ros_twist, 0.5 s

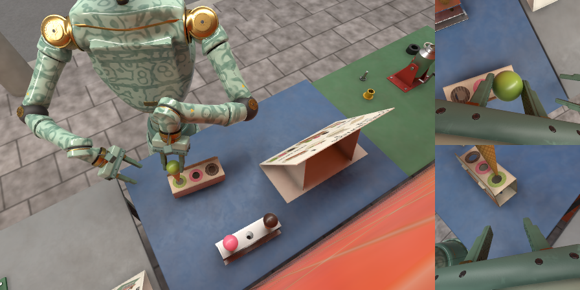R 451 -34 113, 12 66 -74, 98 -18 0, 55. L 469 120 190, 42 -7 -91, -19 -98 -1, 47. Base. Camera 858 286 980, -51 -2 -86, 3 100 -3

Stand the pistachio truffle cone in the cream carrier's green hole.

right_twist: {linear: {x: 0.000, y: 0.000, z: 0.000}, angular: {x: 0.00, y: 0.00, z: 0.00}}
right_gripper: {position: 0.055}
left_twist: {linear: {x: 0.002, y: 0.005, z: -0.103}, angular: {x: -0.02, y: 0.10, z: 0.00}}
left_gripper: {position: 0.046}
cmd_vel: {linear: {x: 0.000, y: 0.000}, angular: {z: 0.000}}
